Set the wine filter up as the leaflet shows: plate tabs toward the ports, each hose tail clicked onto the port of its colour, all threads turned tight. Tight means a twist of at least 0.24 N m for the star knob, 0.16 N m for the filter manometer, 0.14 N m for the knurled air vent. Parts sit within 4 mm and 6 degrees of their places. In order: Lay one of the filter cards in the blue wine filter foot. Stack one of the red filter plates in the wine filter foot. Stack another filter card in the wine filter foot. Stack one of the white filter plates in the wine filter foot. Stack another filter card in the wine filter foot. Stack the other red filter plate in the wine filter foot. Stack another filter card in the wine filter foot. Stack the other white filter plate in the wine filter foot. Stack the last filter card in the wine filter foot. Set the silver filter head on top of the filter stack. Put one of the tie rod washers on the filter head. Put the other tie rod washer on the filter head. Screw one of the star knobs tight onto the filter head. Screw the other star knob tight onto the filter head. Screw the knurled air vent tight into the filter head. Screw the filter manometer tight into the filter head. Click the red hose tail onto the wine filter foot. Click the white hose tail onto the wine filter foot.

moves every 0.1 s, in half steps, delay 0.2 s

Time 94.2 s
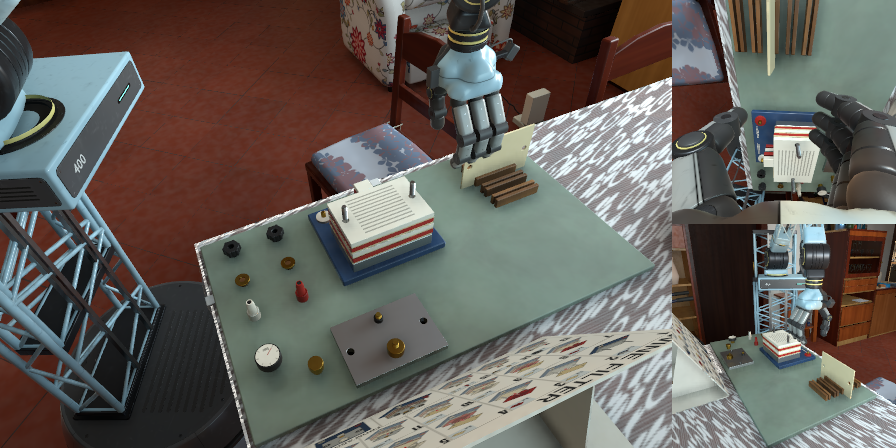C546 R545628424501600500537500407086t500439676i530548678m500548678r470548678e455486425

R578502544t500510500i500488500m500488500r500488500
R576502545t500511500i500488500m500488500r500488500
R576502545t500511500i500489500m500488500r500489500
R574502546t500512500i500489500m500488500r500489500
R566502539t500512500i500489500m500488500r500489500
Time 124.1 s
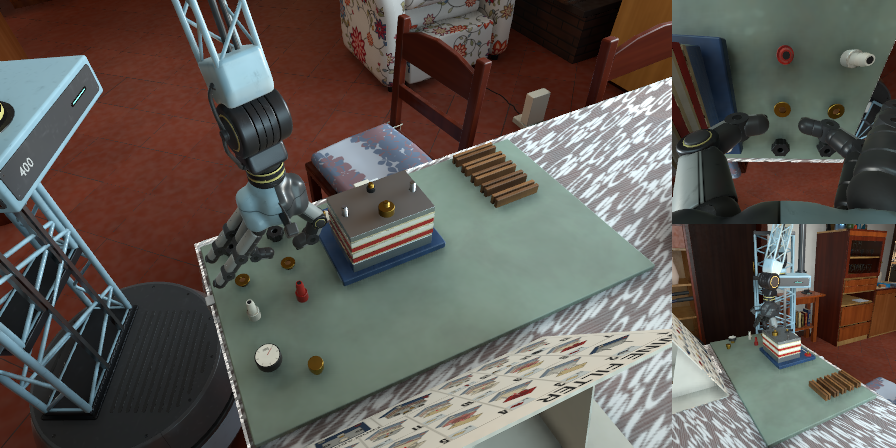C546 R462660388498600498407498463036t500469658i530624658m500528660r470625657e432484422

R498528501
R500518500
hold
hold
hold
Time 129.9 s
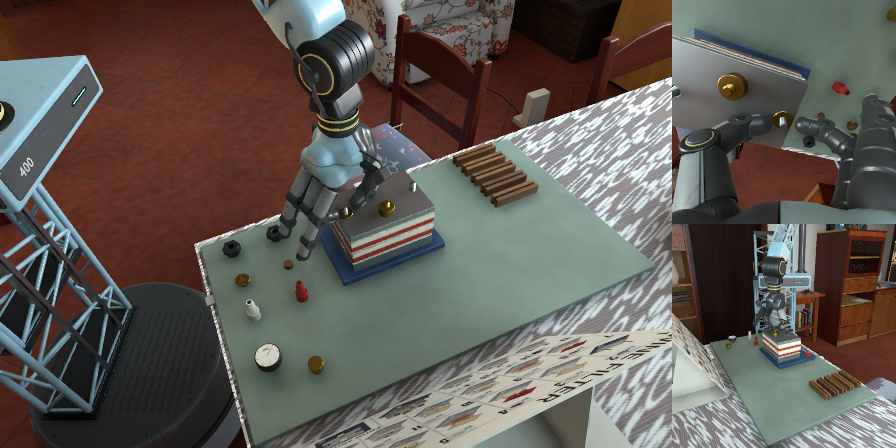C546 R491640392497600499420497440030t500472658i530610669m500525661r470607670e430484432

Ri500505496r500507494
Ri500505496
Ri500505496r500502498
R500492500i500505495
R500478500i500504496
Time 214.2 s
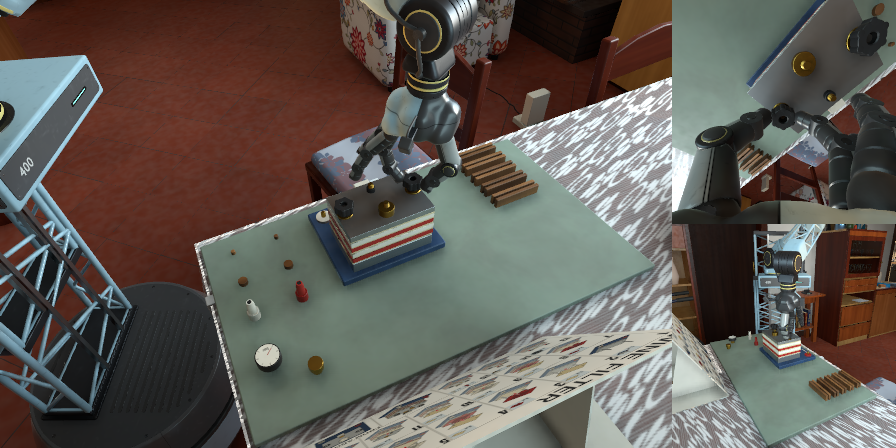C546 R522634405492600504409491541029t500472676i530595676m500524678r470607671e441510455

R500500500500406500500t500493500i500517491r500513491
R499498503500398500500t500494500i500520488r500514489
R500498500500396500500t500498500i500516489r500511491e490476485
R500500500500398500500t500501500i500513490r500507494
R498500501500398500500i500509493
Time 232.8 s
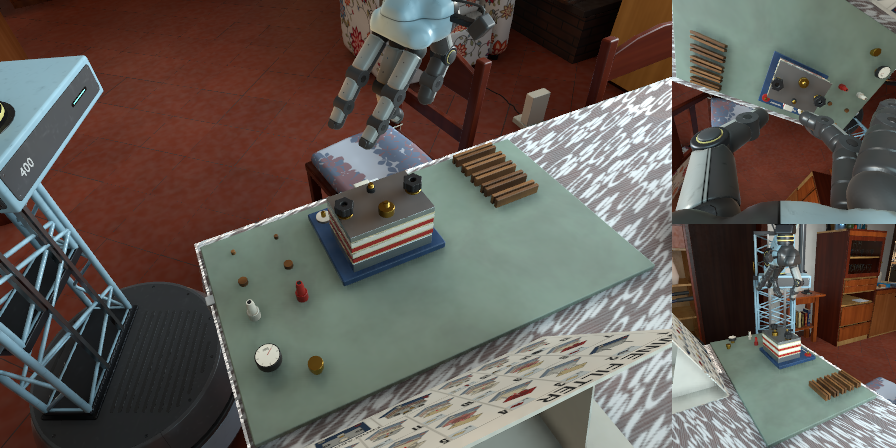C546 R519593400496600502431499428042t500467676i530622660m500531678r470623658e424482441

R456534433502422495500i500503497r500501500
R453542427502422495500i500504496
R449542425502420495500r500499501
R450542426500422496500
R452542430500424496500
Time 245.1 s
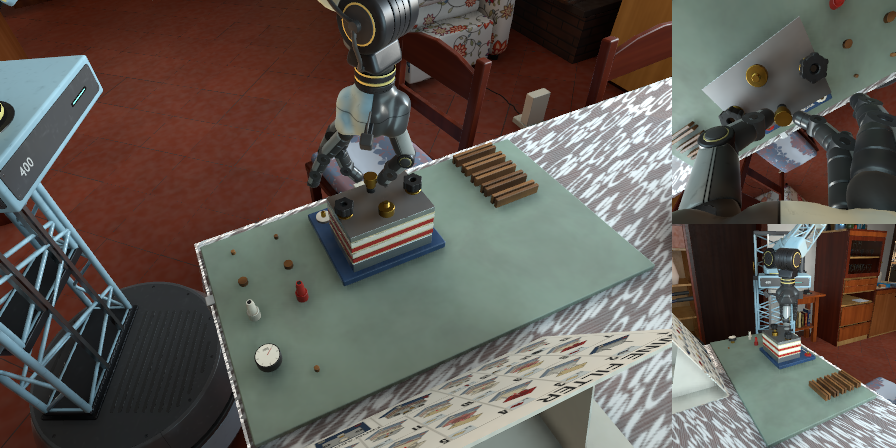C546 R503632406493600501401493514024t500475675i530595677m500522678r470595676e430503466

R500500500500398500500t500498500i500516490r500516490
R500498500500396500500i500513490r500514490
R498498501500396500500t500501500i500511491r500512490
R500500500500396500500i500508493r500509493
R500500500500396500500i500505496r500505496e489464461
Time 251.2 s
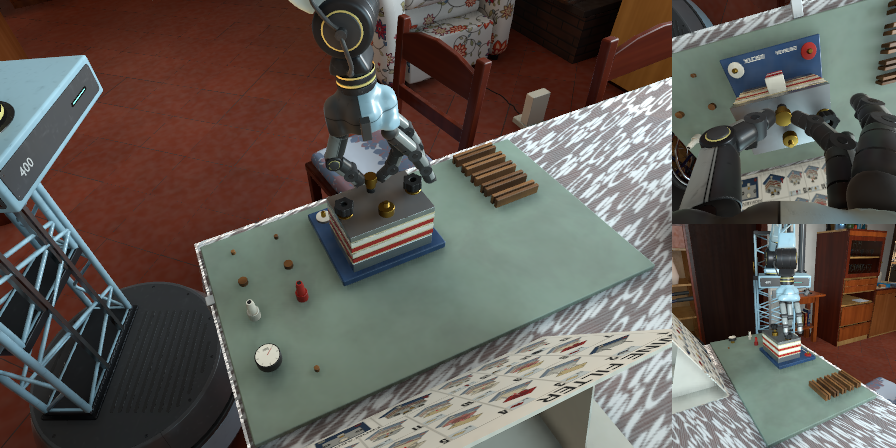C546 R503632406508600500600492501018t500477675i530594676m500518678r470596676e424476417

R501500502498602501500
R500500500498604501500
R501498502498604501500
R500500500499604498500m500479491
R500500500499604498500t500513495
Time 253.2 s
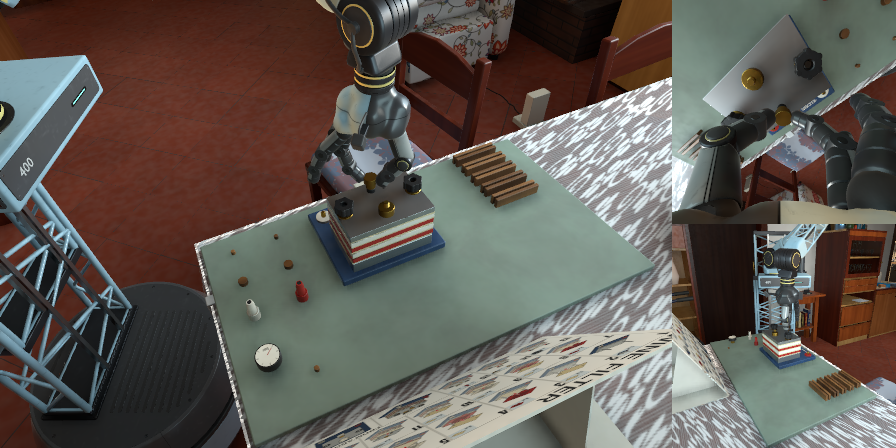C546 R503632406493600503408493538018t500477675i530594676m500519678r470594676e431505467

R500498500t500515495m500478491
hold
Rt500511496m500483493
Rt500504499m500494498
Rt500499500m500501500
hold
R500500500500494500500t500499500
R500500500500478500500m500501500e499498498
R499500498500458500500t500497500i500504498m500503500r500504498
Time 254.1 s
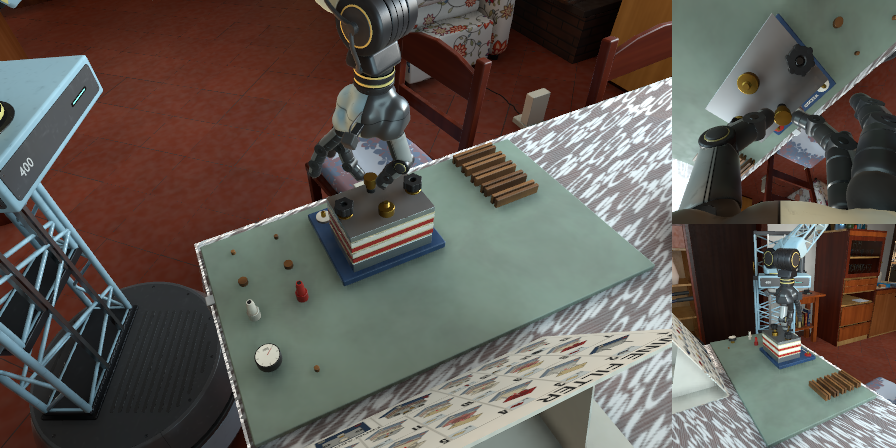C546 R503632406494600503412493546022t500475676i530594676m500520678r470594676e431505468

R499500498500434500500t500494500i500512494m500508500r500513494
R499500498500416500500t500493500i500516491m500506500r500517491
R500498500500406500500t500497500i500521488r500516490e494474479
R499500503500402500500t500501500i500514491r500517488
R499500503500398500500t500502500i500511492r500514490
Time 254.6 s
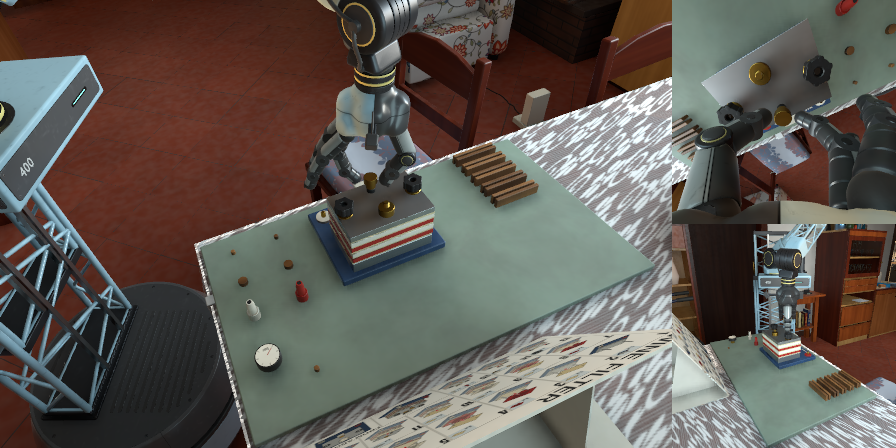C546 R503632406493600500400493505033t500470676i530604671m500526678r470605671e430502465

R500498500500398500500i500507494r500510492
R500498500500398500500i500507495
R499500498500400500500r500503498
R498500501500400500500r500503497e489466465
R499498498500398500500r500502498
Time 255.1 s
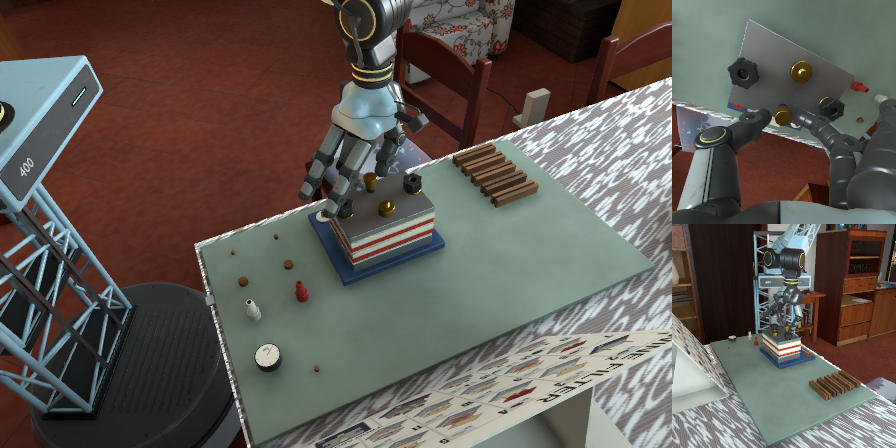C546 R503632406495600495433493426033t500471676i530623658m500527678r470622659e428493457

R498498501500398500500i500502498
R499498498500398500500
R499500498500400500500
R500500500500400500500
R500500500500400500500
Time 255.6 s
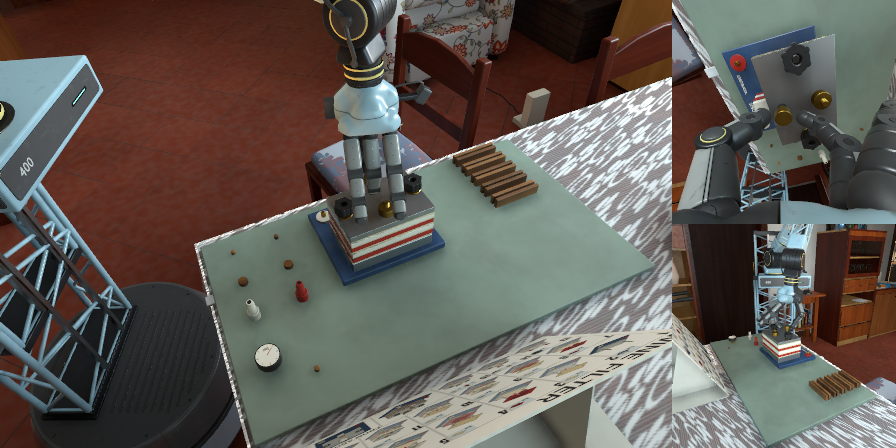C546 R503632406501600493517492402033t500471676i530623659m500527678r470625657e425484445

R499498498500398500500
R500498500500398500500
R500498500502398499500
R499500498503400501500
R498500496501400502500
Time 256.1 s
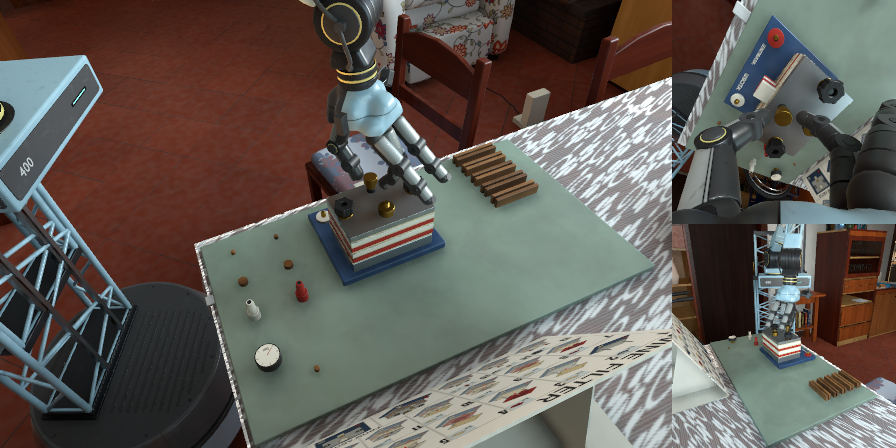C546 R504632406507600495588491453033t500471676i530623659m500527678r470625657e424477428

R499500498500398500500
R500500500500398500500e501498430
R499500498501396502500
R499500498501394502500
R502500499503394501500
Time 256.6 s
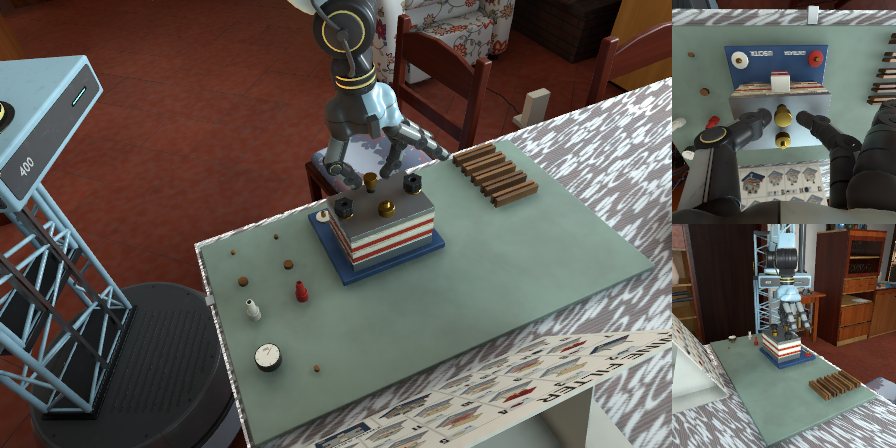C546 R503632406508600502591492540033t500471676i530623659m500527678r470625657e424475410

R502500499503394501500
R502500499500394500500e506516441
R500502500500392500500
R500500500500390500500
R501500497501388502500
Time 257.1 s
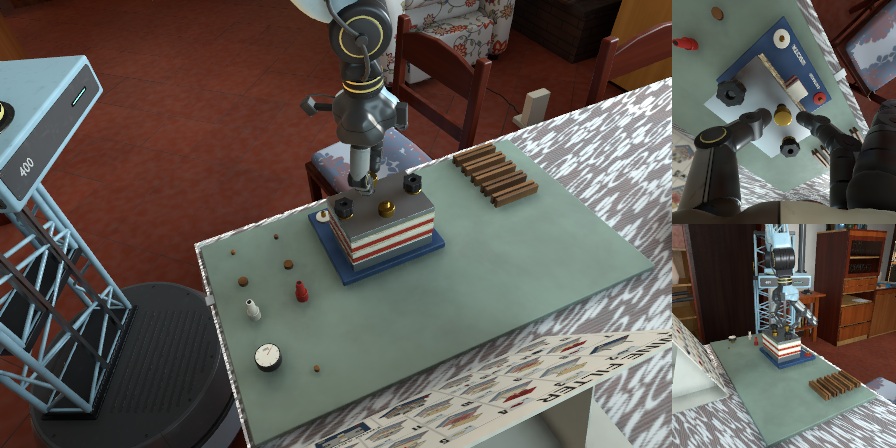C546 R504632406503600507521493597033t500471676i530623659m500527678r470625657e425478392

R500500500501390502500e509520455
R498502501501390502500
R501500502500394500500
R500502500500402500500
R500500500500416500500
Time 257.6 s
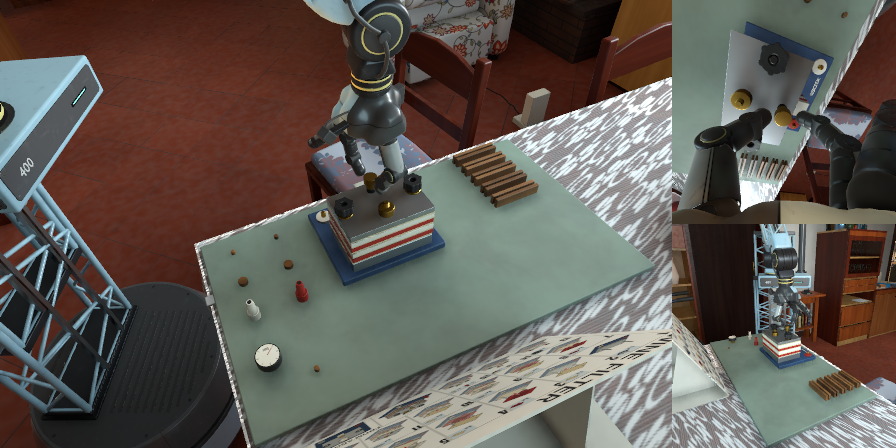C546 R503632406496600505431493572033t500471676i530623659m500527678r470625657e427483380

R500500500500434500500
R501500502500458500500
R500500500500482500500
hold
hold
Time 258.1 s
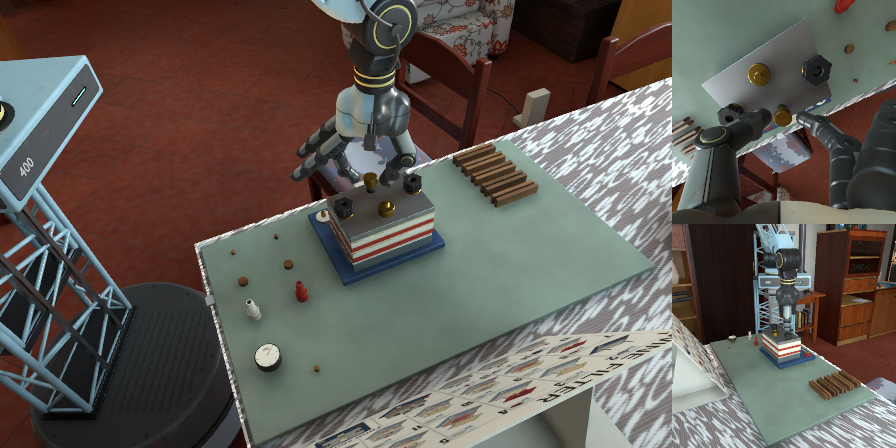C546 R503632406493600501401493513033t500471676i530623659m500527678r470625657e429487373

Ri500502498m500499500
Rt500504500m500495500
Rt500507500m500492500
R500500500500502500500t500510500m500494500
Rt500505500m500494500
Rt500501499m500498499
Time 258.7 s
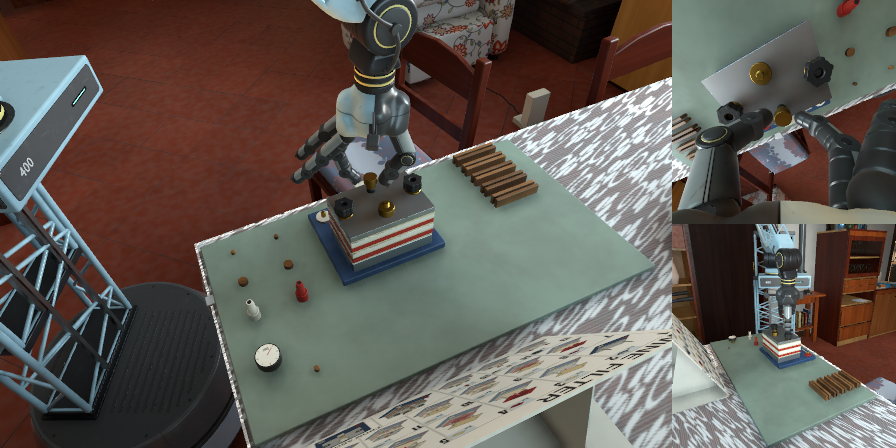C546 R503632406493600500401493511027t500474676i530622659m500523678r470625657e429487373

R498500501500504500500t500510496i500500499m500482493r500497503
R498500501500520500500t500522490i500497502m500467483r500493506
R500498500500538500500t500530485i500494505m500457475r500493506
R500498500500562500500t500529486i500494505m500459476r500492506
R500498500500582500500t500529486i500495504m500459476r500492506
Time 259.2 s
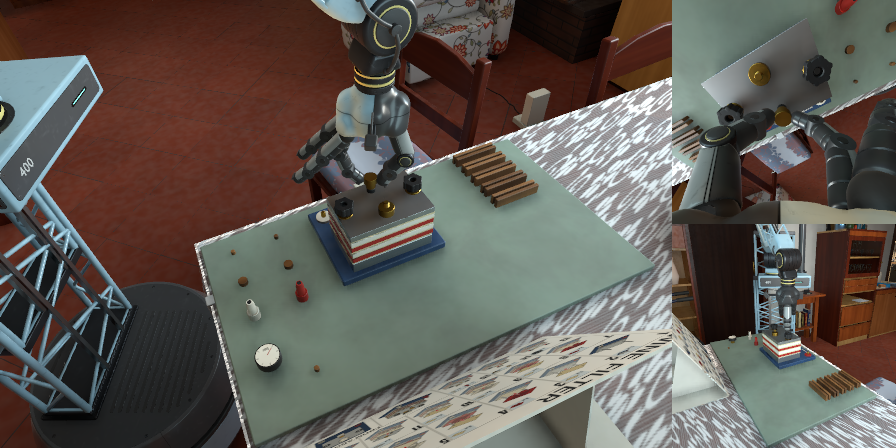C546 R503632406493600501402493517019t500477676i530619662m500518678r470622659e429487373

R498498501500598500500i500496503r500492506
R498498501500608500500i500496503r500492505
R498496501500610500500r500492505
R498498501500610500500i500498501r500492505
R500498500500610500500r500492505
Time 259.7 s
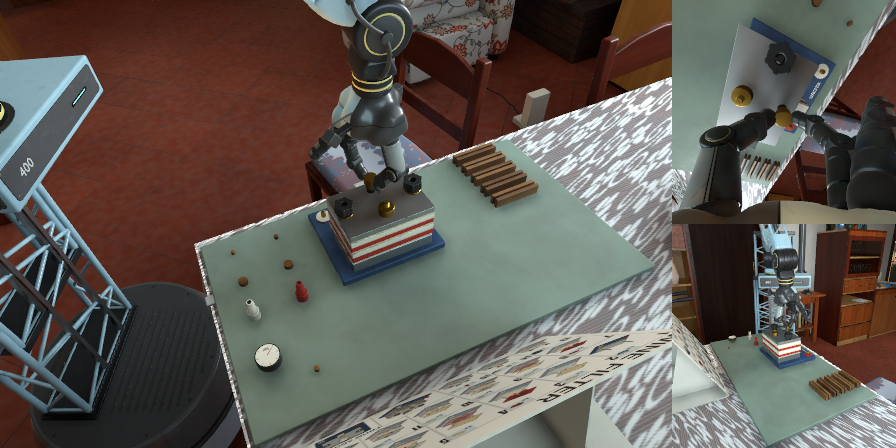C546 R503632406496600505438493579017t500478675i530610669m500518677r470610668e427483380

R498496501499610498500
R498496501499608498500i500497502
R498496501500608500500i500495503e492482569
R500496500500608500500
R500496500500606500500
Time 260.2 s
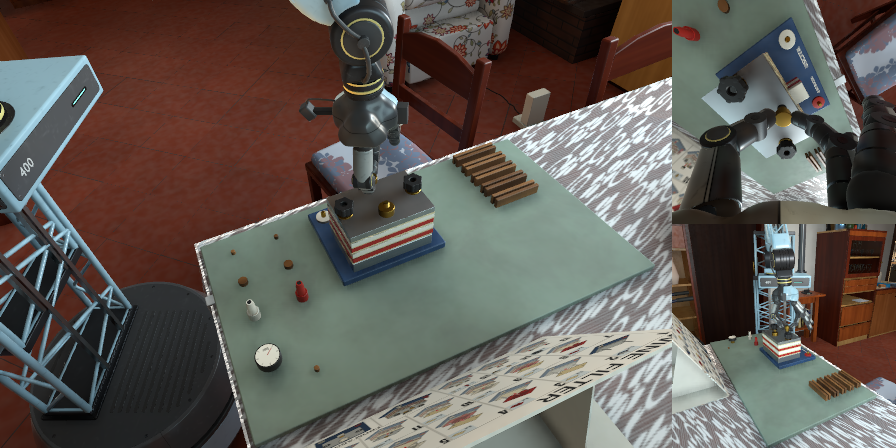C546 R503632406503600507530493595017t500478675i530608670m500518677r470600674e425478393

R500496500499604498500
R500496500500604500500i500498501
R499496503500604500500
R501496502500604500500
R500496500498604501500
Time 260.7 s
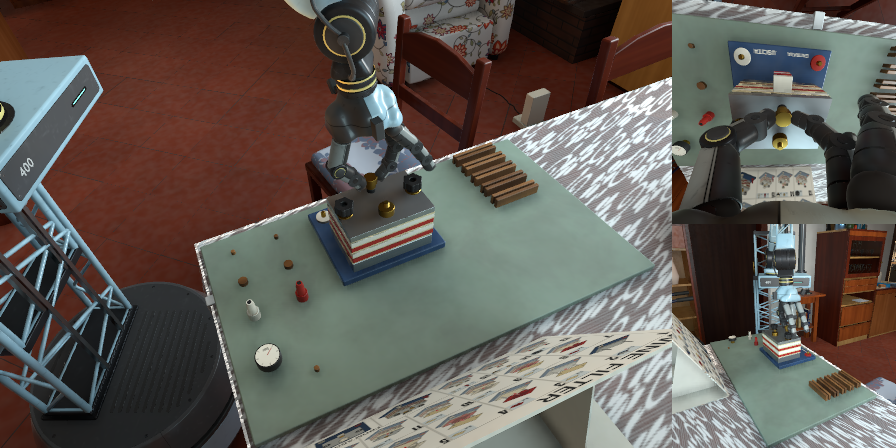C546 R503632406508600503595492532017t500478675i530603673m500518677r470600675e424476410

R501496502498604501500i500498501
R500496500497604499500
R500496500499604498500
R500496500500604500500
R500496500500604500500
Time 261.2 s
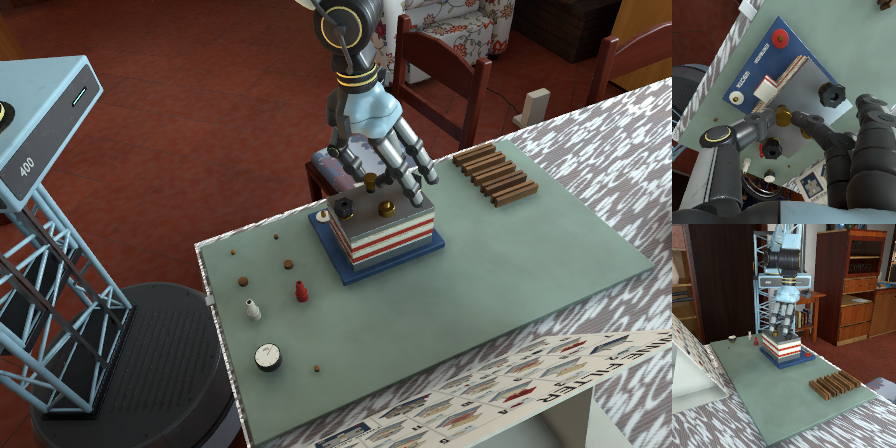C546 R503633406507600496582492443017t500478675i530601674m500518677r470600675e425478429

R500496500498604501500e505534578
R500496500498604501500
R500496500500604500500
R500496500499604498500
R500496500499604498500
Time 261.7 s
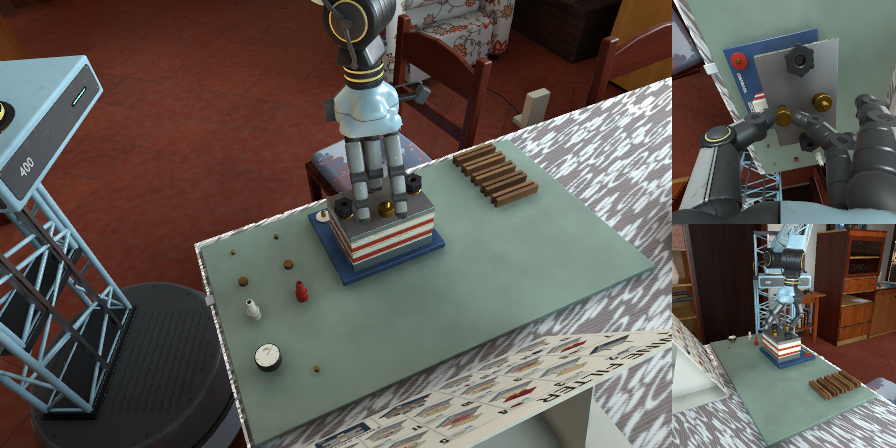C546 R503633406500600493504493400017t500478675i530600674m500518677r470600675e426486447

R500496500500604500500
R500496500500602500500
R500496500500592500500e508536538
R498496501500582500500
R498496501500570500500
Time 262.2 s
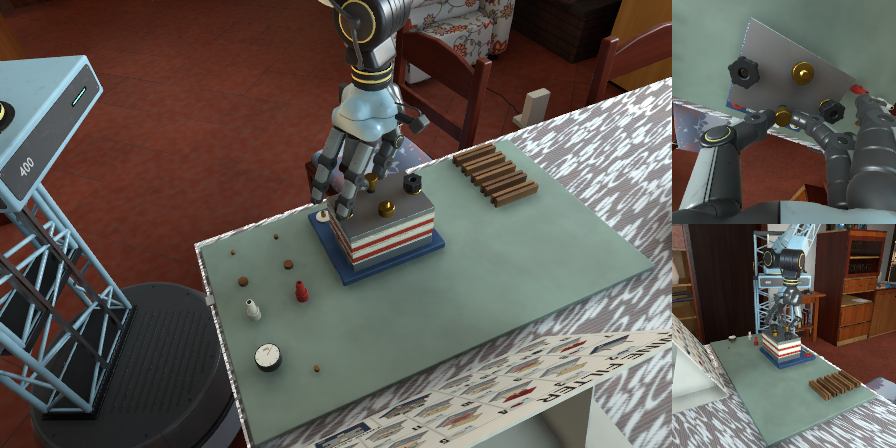C546 R503633406495600495423493436017t500478675i530600674m500518677r470600675e428495459

R498496501500564500500
R499496503500560500500
R499496503500560500500
R498496501500560500500
R498496501500558500500e503518514
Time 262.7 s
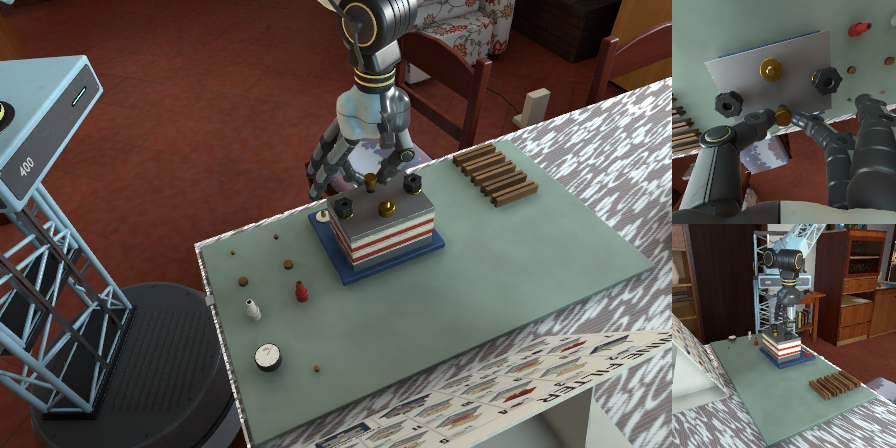C546 R503633406493600499400493494017t500478675i530600674m500518677r470600675e430502465

R498496501502554499500
R498496501502548499500
R498496501500530500500
hold
hold
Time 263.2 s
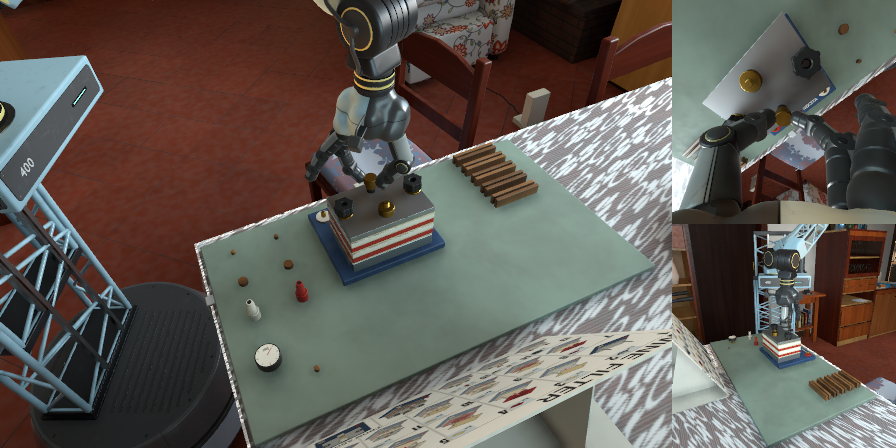C546 R503633406494600504409493541017t500478675i530600674m500518677r470600675e431505467

hold
hold
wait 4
R497496499500510500500
R497496499500518500500
R496496497500524500500
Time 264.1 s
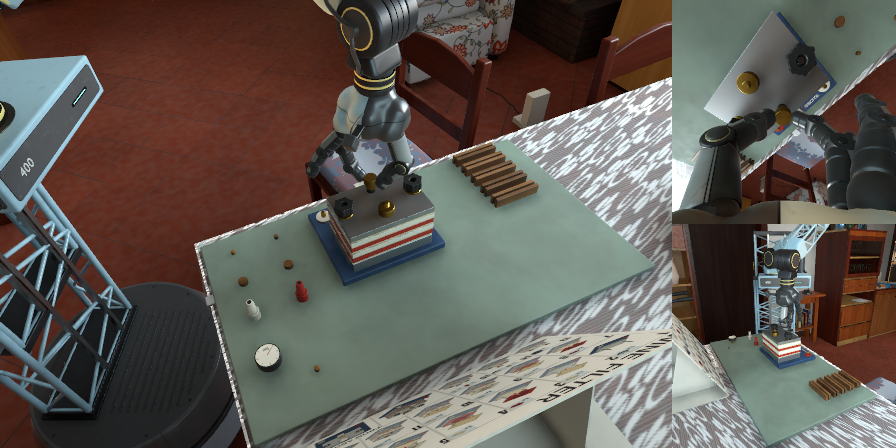C546 R503633406494600504412493546017t500478675i530600674m500518677r470600675e431506468

R496496497500522500500
R496496497500514500500
hold
hold
Rt500522491i500499500m500468484
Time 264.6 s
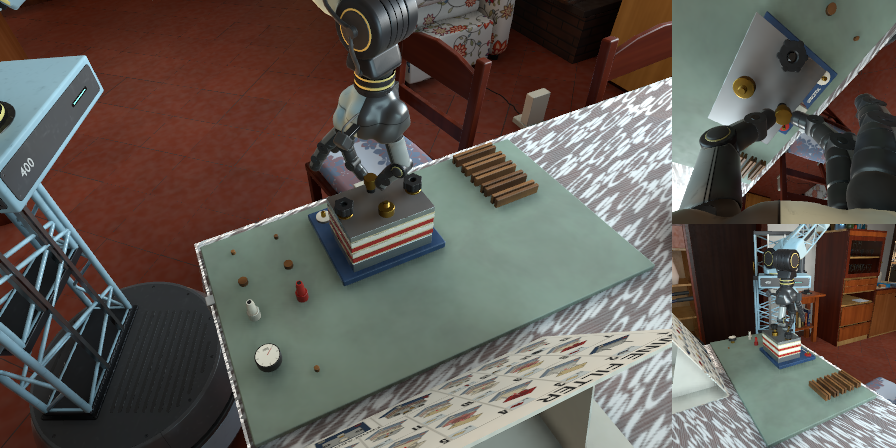C546 R504633407494600505419493559017t500478675i530600674m500518677r470600675e431507469

Rt500508498m500488496
Rt500499500i500501500m500500501
R496494496i500501500m500501500
R496472496t500500499e491490504
R494452492500496500500t500500499m500500499
R476456465499474498500t500498499m500502499
R454480434501448497500t500493500i500511493m500508500r500511493
